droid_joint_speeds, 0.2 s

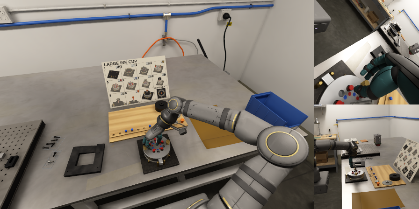R joints 79 54 91 116 -20 61 -75, 385 51 110, 1 0 -100, -8 100 0, 21, tips 12 22 104, 20 56 105, 5 56 105. Torso joints 579. Base. Camera 21 135 661, 73 -20 -65, -27 -96 0

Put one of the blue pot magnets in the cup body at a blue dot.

[-0.03, -0.16, 0.25, -0.11, 0.19, 0.10, 0.21, 0.73, 0.000, 0.000, 0.000, 0.000, 0.000, 0.000, 0.000, 0.000, 0.000, 0.000, 0.000, 0.000, 0.00]
